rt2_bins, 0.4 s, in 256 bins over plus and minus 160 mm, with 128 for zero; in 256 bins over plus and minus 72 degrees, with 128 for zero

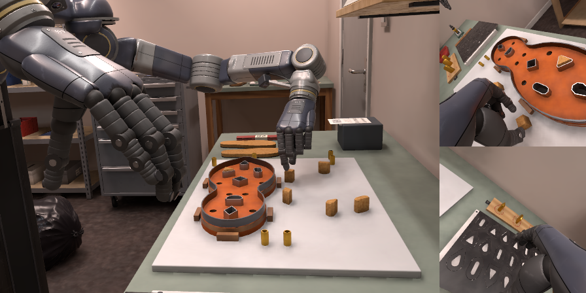R 418 -443 215, 0 0 -100, 100 0 0, 96, tips 15 -12 123, 21 106 124, 4 106 125, -13 107 122, -28 104 102. L 551 136 59, -1 0 -100, 25 97 0, 15, tips 15 -25 125, 15 -68 125, 6 -44 74, -10 -40 66, -21 -39 60. Base. Camera 593 -780 331, -20 95 -24, 98 20 -6

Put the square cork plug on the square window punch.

0 128 128 128 128 128 128 0 128 128 128 128 128 128 128 128 128 128 128 128 128 128 128 128 128 125 128 128 128 214 128 128 128 128 128 128 128 128 128 128 128 128 128 128 128 128 128 128
